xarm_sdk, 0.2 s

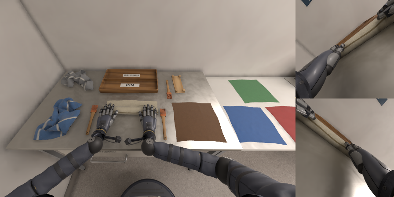R 495 7 836, 52 -1 -85, 85 0 52, 30, tips 55 104 74, 27 145 96, 4 153 102, -18 146 96, -40 123 85. L 504 228 835, 52 0 -86, -86 -1 -52, 30, tips 55 -104 74, 27 -144 96, 5 -153 102, -18 -145 97, -40 -122 86. Base. Head 0 49. Camera 127 0 1478, 66 0 -75, 0 -100 0
right.set_servo_cartesian([494.9, 7.3, 836.5, 148.7, 0.3, 89.8])
right.set_gripper_position(264)
right.move_thumb(55.4, 104.0, 74.2)
right.move_index(26.9, 144.5, 95.7)
right.move_middle(4.4, 153.2, 101.6)
right.move_ring(-17.5, 146.1, 96.4)
right.move_little(-40.0, 123.1, 85.0)
left.set_servo_cartesian([503.5, 228.2, 835.1, -148.8, -0.2, -89.6])
left.set_gripper_position(262)
left.move_thumb(55.2, -104.2, 74.0)
left.move_index(26.7, -144.2, 95.7)
left.move_middle(4.6, -153.4, 101.7)
left.move_ring(-17.9, -145.2, 96.8)
left.move_little(-39.6, -122.3, 85.6)
base.move(0.0, 0.0, 0.0)
head.move(0.0, 48.6)

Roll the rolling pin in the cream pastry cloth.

right.set_servo_cartesian([504.9, 7.4, 835.3, 149.0, 0.2, 89.8])
right.set_gripper_position(258)
right.move_thumb(55.9, 103.7, 74.5)
right.move_index(26.8, 143.3, 97.2)
right.move_middle(4.4, 153.2, 101.5)
right.move_ring(-17.6, 144.0, 97.5)
right.move_little(-39.9, 123.1, 85.0)
left.set_servo_cartesian([513.5, 228.3, 832.0, -149.0, -0.2, -89.6])
left.set_gripper_position(260)
left.move_thumb(55.2, -104.1, 74.0)
left.move_index(26.4, -143.0, 97.1)
left.move_middle(4.5, -153.4, 101.6)
left.move_ring(-17.8, -145.2, 97.0)
left.move_little(-39.6, -122.4, 85.5)
base.move(-0.1, 0.0, 0.0)
